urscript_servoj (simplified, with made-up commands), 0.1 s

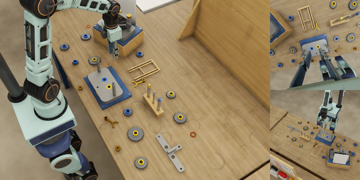R joints -29 13 -12 115 4 53 16, 415 130 282, -1 0 -100, -2 -100 0, 34. Torso joints 450. Base. Camera 22 -751 1301, 30 50 -81, 86 -51 0
servoj([-0.5068, 0.2238, -0.2082, 2.0111, 0.0658, 0.9226, 0.2828])
rq_move(191)
set_torso([0.450])
set_base([0.000, 0.000, 0.0000])

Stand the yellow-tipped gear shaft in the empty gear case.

servoj([-0.4139, 0.2874, -0.2341, 1.9940, 0.0865, 0.8753, 0.1537])
set_base([0.000, 0.000, -0.0001])
